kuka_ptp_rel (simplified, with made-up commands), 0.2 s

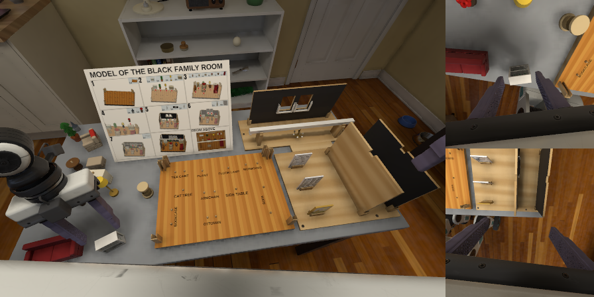R joints -6 97 24 118 -75 103 -151, 330 -409 287, 0 0 -100, 5 -100 0, 128. L joints 99 84 -123 132 90 -75 77, 239 306 82, -22 -13 -97, 51 -86 0, 66. Torso joints 387. Base. Head 2 54. Camera 143 2 566, 59 2 -81, 3 -100 0

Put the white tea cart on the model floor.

R: PTP_REL {A1 -0.17, A2 0.23, A3 -0.02, A4 -0.09, A5 0.09, A6 -0.23, A7 -0.05}
L: PTP_REL {A1 -0.24, A2 0.20, A3 -0.04, A4 0.76, A5 -0.43, A6 0.02, A7 0.40}
